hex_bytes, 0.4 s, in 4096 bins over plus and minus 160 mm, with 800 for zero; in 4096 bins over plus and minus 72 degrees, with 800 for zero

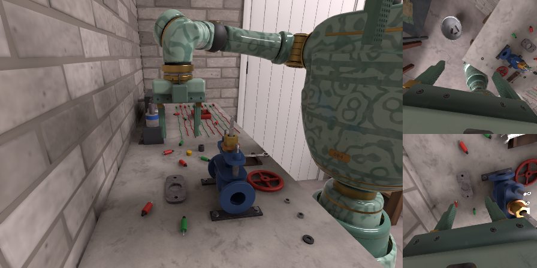R -50 169 470, 0 100 0, 99 0 15, 66. L 198 -22 174, 0 100 0, -48 0 87, 110. Base. Camera 334, 0 35 94, 100 0 0

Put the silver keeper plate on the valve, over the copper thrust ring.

83A746C5B80080080065F800800800800800800000800800800
